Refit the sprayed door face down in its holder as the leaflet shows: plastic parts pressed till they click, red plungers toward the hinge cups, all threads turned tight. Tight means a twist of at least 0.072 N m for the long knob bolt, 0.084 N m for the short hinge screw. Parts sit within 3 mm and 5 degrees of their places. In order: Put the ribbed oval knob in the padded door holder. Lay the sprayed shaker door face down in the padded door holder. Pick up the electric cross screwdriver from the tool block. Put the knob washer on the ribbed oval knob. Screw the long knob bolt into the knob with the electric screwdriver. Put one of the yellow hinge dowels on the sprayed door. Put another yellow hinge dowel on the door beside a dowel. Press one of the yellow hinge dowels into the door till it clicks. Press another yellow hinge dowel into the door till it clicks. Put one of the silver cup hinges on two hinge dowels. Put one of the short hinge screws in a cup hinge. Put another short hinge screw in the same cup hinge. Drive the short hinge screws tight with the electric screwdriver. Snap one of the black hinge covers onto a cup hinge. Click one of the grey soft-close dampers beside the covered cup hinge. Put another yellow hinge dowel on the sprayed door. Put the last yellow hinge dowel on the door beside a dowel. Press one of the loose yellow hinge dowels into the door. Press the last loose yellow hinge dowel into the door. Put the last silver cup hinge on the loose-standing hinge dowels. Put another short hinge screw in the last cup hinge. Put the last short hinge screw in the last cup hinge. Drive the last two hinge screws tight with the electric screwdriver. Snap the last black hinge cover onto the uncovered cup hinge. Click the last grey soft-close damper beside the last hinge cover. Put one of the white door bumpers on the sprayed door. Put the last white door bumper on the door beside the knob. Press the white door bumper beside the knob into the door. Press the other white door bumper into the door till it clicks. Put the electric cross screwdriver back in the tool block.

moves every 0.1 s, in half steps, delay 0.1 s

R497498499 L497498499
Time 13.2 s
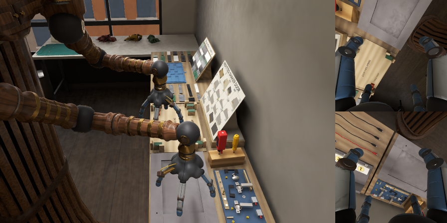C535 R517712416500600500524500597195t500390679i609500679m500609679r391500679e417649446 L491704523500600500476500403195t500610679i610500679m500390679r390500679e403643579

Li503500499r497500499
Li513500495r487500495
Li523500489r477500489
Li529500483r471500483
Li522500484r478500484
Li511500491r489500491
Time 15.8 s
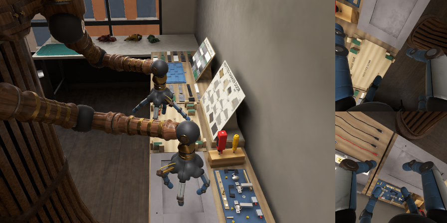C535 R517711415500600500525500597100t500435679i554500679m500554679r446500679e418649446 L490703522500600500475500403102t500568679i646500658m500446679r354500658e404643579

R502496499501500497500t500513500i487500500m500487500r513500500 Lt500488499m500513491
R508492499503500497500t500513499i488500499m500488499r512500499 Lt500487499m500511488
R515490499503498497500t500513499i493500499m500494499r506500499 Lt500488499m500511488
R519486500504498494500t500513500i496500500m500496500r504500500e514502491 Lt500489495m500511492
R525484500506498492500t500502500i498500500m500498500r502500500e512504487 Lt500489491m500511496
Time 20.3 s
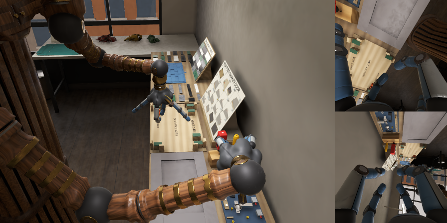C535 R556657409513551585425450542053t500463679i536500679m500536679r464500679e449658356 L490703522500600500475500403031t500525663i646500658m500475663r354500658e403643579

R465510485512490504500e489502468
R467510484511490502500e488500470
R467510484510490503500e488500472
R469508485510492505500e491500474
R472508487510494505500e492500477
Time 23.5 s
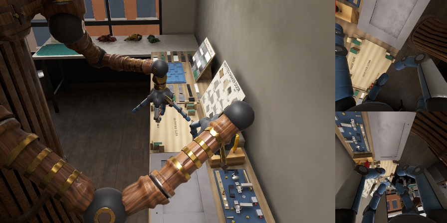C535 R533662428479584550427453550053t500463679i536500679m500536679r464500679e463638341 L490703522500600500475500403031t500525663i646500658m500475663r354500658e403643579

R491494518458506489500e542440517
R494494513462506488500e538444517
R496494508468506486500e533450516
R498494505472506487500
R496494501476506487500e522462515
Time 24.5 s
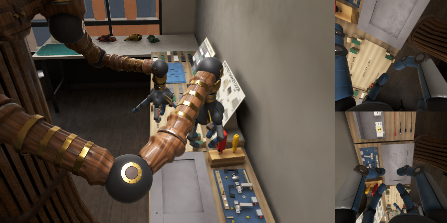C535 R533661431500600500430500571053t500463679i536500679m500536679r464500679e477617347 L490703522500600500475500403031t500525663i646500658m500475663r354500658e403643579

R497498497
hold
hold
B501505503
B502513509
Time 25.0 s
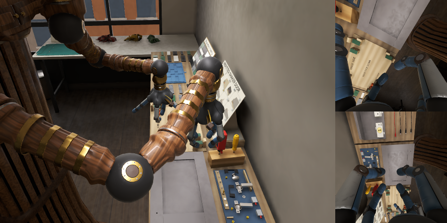C535 R533661431500600500430500571053t500463679i536500679m500536679r464500679e477616347 L490703522500600500475500403031t500525663i646500658m500475663r354500658e403643579

B502522515
B503530521
B504538526
B504544530
B504548533
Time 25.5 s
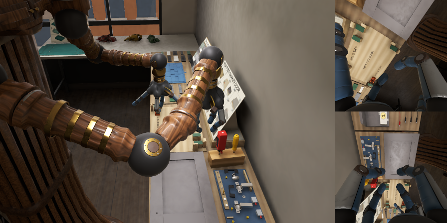C535 R538661458500600500424500566053t500463679i536500679m500536679r464500679e487616366 L488703546500600500482500402031t500525663i646500658m500475663r354500658e398643593

B505550535
B505550536
B505550536
B504547534
B504543531
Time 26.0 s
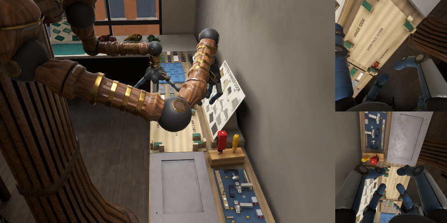C535 R542661507500600499416500555053t500463679i536500679m500536679r464500679e504616408 L481703587500600500495500400031t500525663i646500658m500475663r354500658e385643621

B504538527
B504531522
B503523516
B502514510
hold
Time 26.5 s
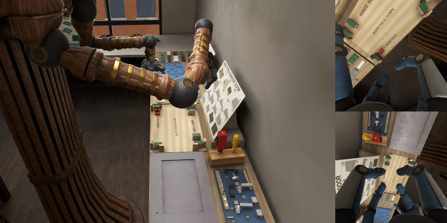C535 R540661538500600499412500548053t500463679i536500679m500536679r464500679e512617438 L473703613500600499504499400031t500525663i646500658m500475663r354500658e374643640

hold
hold
hold
hold
hold
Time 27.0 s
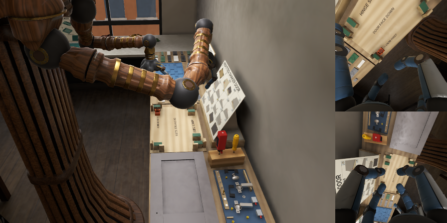C535 R540661537500600500412500547053t500463679i536500679m500536679r464500679e512617440 L473702612500600500504500400031t500525663i646500658m500475663r354500658e373643641

hold
hold
hold
hold
hold
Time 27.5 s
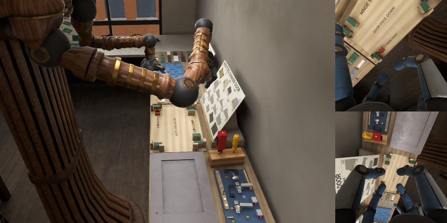C535 R540661538500600500412500547053t500463679i536500679m500536679r464500679e512617441 L473703613500600500504500400031t500525663i646500658m500475663r354500658e373643641

R499498496
R501496491
R505494479501502497500e505490483
R510494467501504497500e505488471
R513492457502506499500e505488465
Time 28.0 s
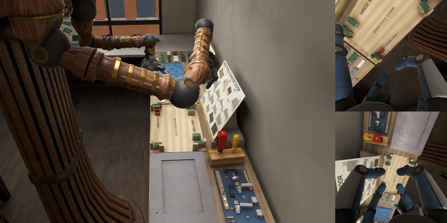C535 R542660535501600500412501548053t500463679i536500679m500536679r464500679e513616439 L473703613500600500504500400031t500525663i646500658m500475663r354500658e373643641

R516492448502506499500e504486456
R517492441501506497500e503484448
R515492435501508497500e503480442 L497498499
R513494428502510499500e500480434
R513494421502510499500e496478429
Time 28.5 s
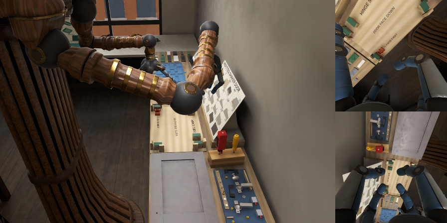C535 R547659520503600501416502554053t500463679i536500679m500536679r464500679e513612424 L473703613500600500504500400031t500525663i646500658m500475663r354500658e373643641

R509496416500510500500e491478427
R504498414500510500500e489478426
R501498411500510500500e486476424
R497500412499510503500e483476428
R492502416499510503500e480478431
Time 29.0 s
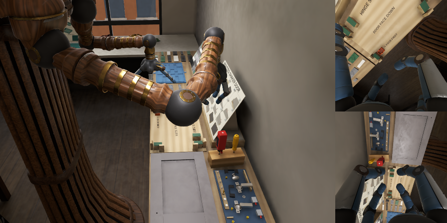C535 R549659498504600501422502562053t500463679i536500679m500536679r464500679e510606402 L473703613500600500504500400031t500525663i646500658m500475663r354500658e373643641

R489504421499508503500e477480434
R485504427499508504500e477482440
R484504431499508503500e477482447
R483506440499508503500e480482454
R485502450499506504500e480488460
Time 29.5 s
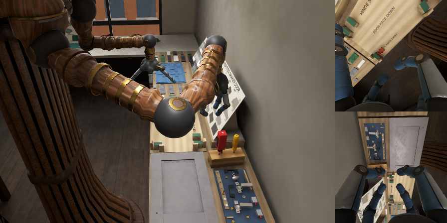C535 R546660478502600501427501568053t500463679i536500679m500536679r464500679e504601384 L473703613500600500504500400031t500525663i646500658m500475663r354500658e373643641

R485502458499506504500e483494470
R489502470e489494481
R493502481498502501500e497492491
R495500491
hold
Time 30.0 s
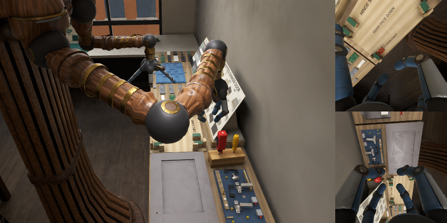C535 R543661470500600500430500571053t500463679i536500679m500536679r464500679e499599375 L473703613500600500504500400031t500525663i646500658m500475663r354500658e373643641

hold
hold
hold
hold
L503496490497500497500
L512492479493502492500e504500501
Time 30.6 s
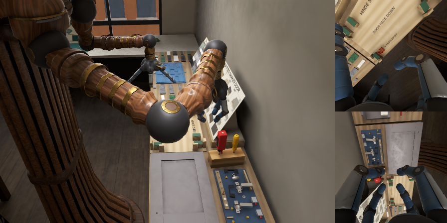C535 R543661470500600500430500571053t500463679i536500679m500536679r464500679e499598375 L473703613500600499504499400031t500525663i646500658m500475663r354500658e373643641

L523484462487504488500e506496504
L534476446479506482500e505496502
L545466429472506476500e501498502
L549452417469506471500e499498503
L553436409463506466500e496498501
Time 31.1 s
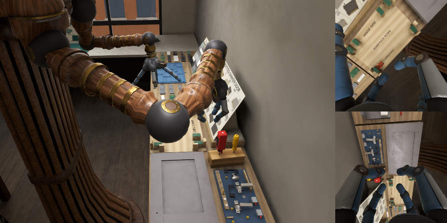C535 R543661470500600500430500571053t500463679i536500679m500536679r464500679e499598375 L483696598515597481498482402031t500525663i646500658m500475663r354500658e373642642

L554422405460506463500e496498499
L550410406460504463500e495500498
L545400410458502464500e495500498
L539396418458502466500e493500498
L531398432462500469500e495500498
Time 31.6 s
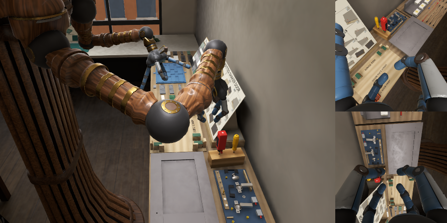C535 R543661470500600500430500571053t500463679i536500679m500536679r464500679e499598375 L498673573542575449484451414031t500525663i646500658m500475663r354500658e372641642

L525406445465500472500e495500498
L519418457471500476500e494502496
L510434469477498483500e496502495
L505456479485498488500e497504497
L500478489491500493500e501506497
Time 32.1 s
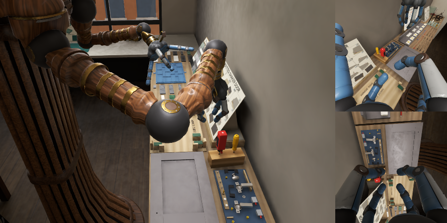C535 R543661470500600500430500571053t500463679i536500679m500536679r464500679e499598375 L504650560555551434474435429031t500525663i646500658m500475663r354500658e371640643

Le501504497
hold
hold
hold
hold
hold
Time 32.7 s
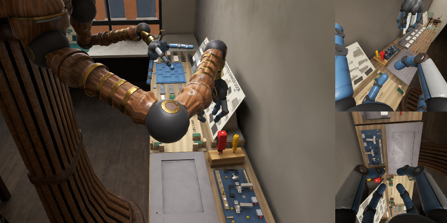C535 R543661470500600500430500571053t500463679i536500679m500536679r464500679e499598375 L505649560556548432472434430031t500525663i646500658m500475663r354500658e370640642

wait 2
Le506512492
Le506534475
Le508550461
Le510554456
L497498499e513554453
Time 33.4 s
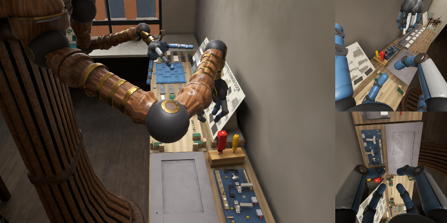C535 R543661470500600500430500571053t500463679i536500679m500536679r464500679e499598375 L505649560556548432472434431031t500525663i646500658m500475663r354500658e370646637

Le515552452
Le517550452
Le520548448
Le523546450
Le523542450
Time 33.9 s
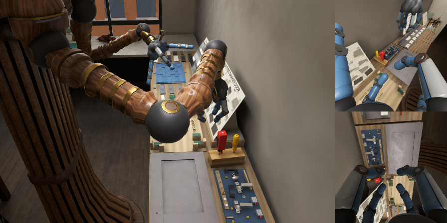C535 R543661470500600500430500571053t500463679i536500679m500536679r464500679e499598375 L505649560556548432472434431031t500525663i646500658m500475663r354500658e372660623

Le525540449
Le528540446
Le530538445
Le530536447
Le532532446
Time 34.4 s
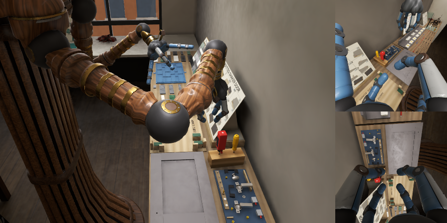C535 R543661470500600500430500571053t500463679i536500679m500536679r464500679e499598375 L505649560556547432472434431031t500525663i646500658m500475663r354500658e377672607

R497498499 Le534530446
Le536528445
Le538528444
Le538524444
Le538522446
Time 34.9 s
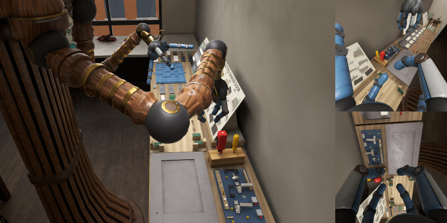C535 R543661470500600500430500571053t500463679i536500679m500536679r464500679e499598375 L505648560556547432472434431031t500525663i646500658m500475663r354500658e385680592

Le538518446
Le535514456
hold
hold
hold
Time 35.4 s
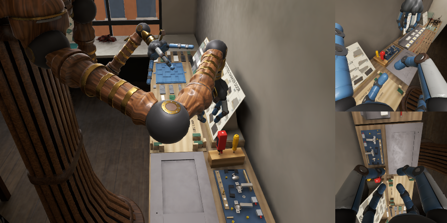C535 R543661469500600500430500571053t500463679i536500679m500536679r464500679e499598375 L505649560556548432472434430031t500525663i646500658m500475663r354500658e391683581

hold
L497500499
hold
L499498496e509504490
L498498494497500499500e511504488
L499498492e509504488
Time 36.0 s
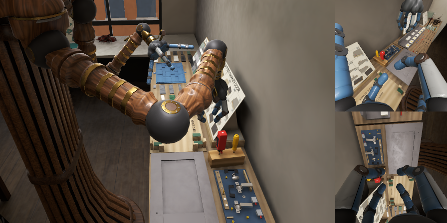C535 R543661470500600500430500571053t500463679i536500679m500536679r464500679e499598375 L505648559556548432472434430031t500525663i646500658m500475663r354500658e392683580

L499496492496500499500e509504488
L499496492496500499500e510502486
L501496491495502498500e512504485
L500494489495502498500e512504485
L502494487495502498500e513504483
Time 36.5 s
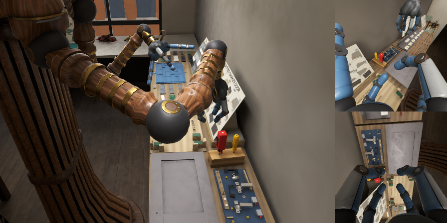C535 R543661469500600500430500571053t500463679i536500679m500536679r464500679e499598375 L506648557556544430471431433031t500525663i646500658m500475663r354500658e393684578

L504492486495502498500e514504480
L504490486493500498500e516504480
L503490484492500496500e515504478
L505488483492502496500
L507486483492502496500
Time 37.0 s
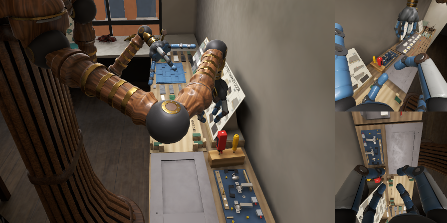C535 R543661469500600500430500571053t500463679i536500679m500536679r464500679e499598375 L508645553556539427469428438031t500525663i646500658m500475663r354500658e394685574

L509484482490502495500e520502478
L509484484490502495500e522504473
L509482484492502494500e526504476
L510478480492504494500e526502478
L510476481490502495500e526502478
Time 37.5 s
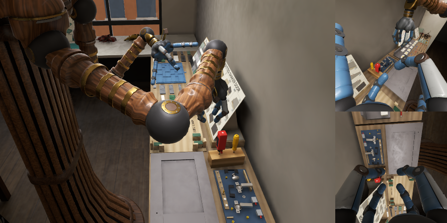C535 R543661469500600500430500571053t500463679i536500679m500536679r464500679e499598375 L511641548556530423464425445031t500525663i646500658m500475663r354500658e398686569

L511474483489502493500e526502478
L512472485491502493500
L514470485491504493500
L514468485490504491500
L514466486490502491500
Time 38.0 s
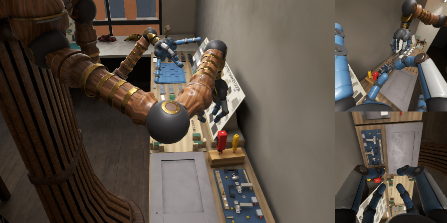C535 R543661469500600500430500571053t500463679i536500679m500536679r464500679e499598375 L515633543555520419458423453031t500525663i646500658m500475663r354500658e405686564

L514464486490502491500
L514462486490504491500
L515460488492504490500e541496490
L516458490492504490500
L516450492492504488500
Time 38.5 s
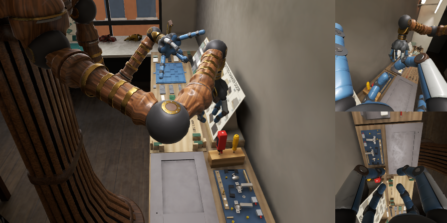C535 R543661469500600500430500571053t500463679i536500679m500536679r464500679e499598375 L519624539553509416451423460031t500525663i646500658m500475663r354500658e412686561

L518446491493504487500e547492502
L514454493494504489500e541492507
L513456495494504489500e537494508
L511454496494504489500e539492510
L510456499496504489500e538490512
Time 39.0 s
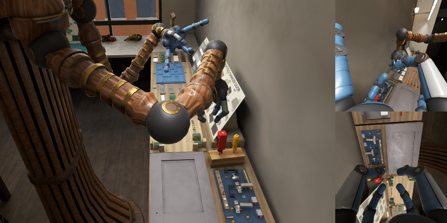C535 R543661469500600500430500571053t500463679i536500679m500536679r464500679e499598375 L524611537550499414442426467031t500525663i646500658m500475663r354500658e423684562

L508458497497504491500e535490515
L508458499499504490500e534490520
L509460501499504490500e536488523
L507462502499504490500e535488526
L506464500501504491500e531488529
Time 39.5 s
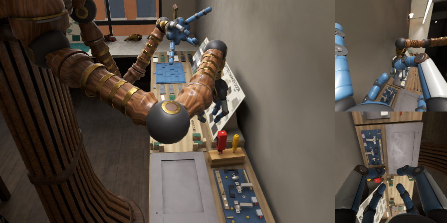C535 R543661469500600500430500571053t500463679i536500679m500536679r464500679e499598375 L527600537546493412434431471031t500525663i646500658m500475663r354500658e432682567

L505466502502504493500e530486532
L503468503502504493500e527486535
L503472503502504493500e523486536
L504476505502504495500e520484540
L502480506505504496500e519484542
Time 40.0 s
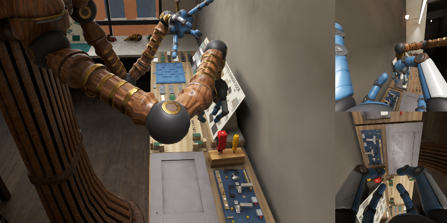C535 R543661469500600500430500571053t500463679i536500679m500536679r464500679e499598375 L530591537542492410428436472031t500525663i646500658m500475663r354500658e440678576

L502484506505504496500e515484543
L502486506506504498500e513484544
L500490506506502498500e510482545
L501494508506502500500e506482547
L501498508506502500500e504482547
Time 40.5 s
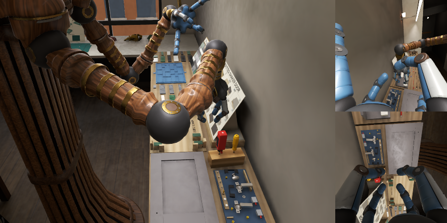C535 R543661469500600500430500571053t500463679i536500679m500536679r464500679e499598375 L531587538539495408425440471031t500525663i646500658m500475663r354500658e443674588

L501500508507504502500e503482550
L501504508507504502500e499480551
L499506509505502502500e494480551
L499508509505502502500e492480549
L499512509508504504500e492478549
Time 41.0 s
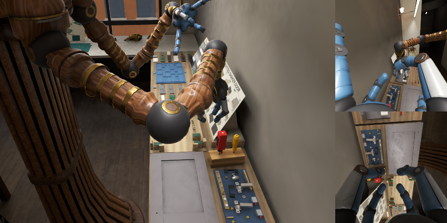C535 R543661470500600500430500571053t500463679i536500679m500536679r464500679e499598375 L532588540536501407426440470031t500525663i646500658m500475663r354500658e442669601

L497514510508504504500e490476550
L497516510506504504500e486478551
L498516511504504505500e486476551
L500518511504504505500e484474550
L498522511504504505500e481474549
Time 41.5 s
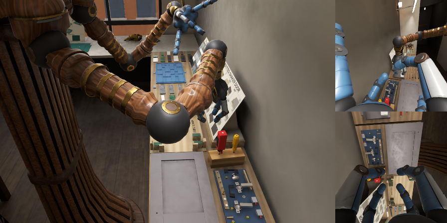C535 R543661470500600500430500571053t500463679i536500679m500536679r464500679e499598375 L532593543533507406427439470031t500525663i646500658m500475663r354500658e438664614

L496524512504502505500e479474548
L496524514504502505500e478474546
L496526514503502508500e477472544
L497530516503502508500e477472542
L496532518503500508500e476474540
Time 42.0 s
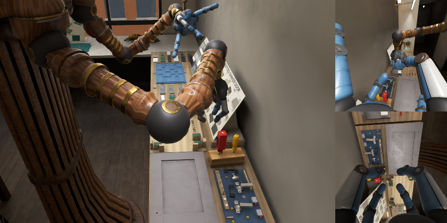C535 R543661470500600500430500571053t500463679i536500679m500536679r464500679e499598375 L532600547530512405430436470031t500525663i646500658m500475663r354500658e430657626

L494532519501500508500e475476536
L494530519501498508500e474476535
L494532519501498510500e475474532
L494532519501498510500e476476529
L495532521503498508500e478478527
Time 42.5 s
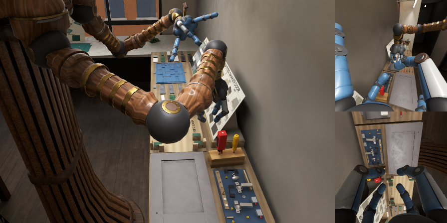C535 R543661470500600500430500571053t500463679i536500679m500536679r464500679e499598375 L532610552530514406436430469031t500525663i646500658m500475663r354500658e421652636

L492530520501498508500e479480524
L492528520501498508500e478480522
L491528518501496508500e479480520
L493526515500496506500e481482517
L493524515500498506500e484484516
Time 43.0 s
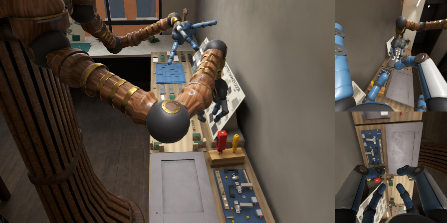C535 R543661470500600500430500571053t500463679i536500679m500536679r464500679e499598375 L530618558531517407442425467031t500525663i646500658m500475663r354500658e413647642

L493522515500498506500e488486513
L492520513502498506500e489486512
L493516511502498506500e491488510
L493514509499498504500e493490509
L494512506e494492508
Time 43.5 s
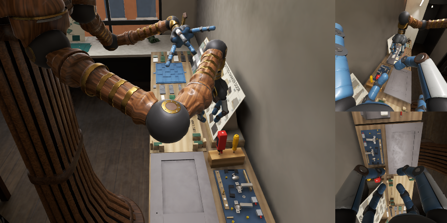C535 R543661470500600500430500571053t500463679i536500679m500536679r464500679e499598375 L529625563533519407447422466031t500525663i646500658m500475663r354500658e408644645

L495508504501498502500
L495504504
L496502501501500502500
hold
hold
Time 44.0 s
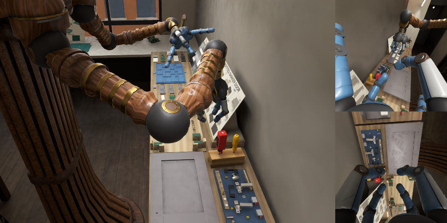C535 R543661470500600500430500571053t500463679i536500679m500536679r464500679e499598375 L529627565533519408449421466031t500525663i646500658m500475663r354500658e406643646

hold
R497502497 L497502497
R497510497e501512502 L497510497e505508502
R497518497e501522504 L497518497e505518502
R497526499e501532504 L497526497e507528502
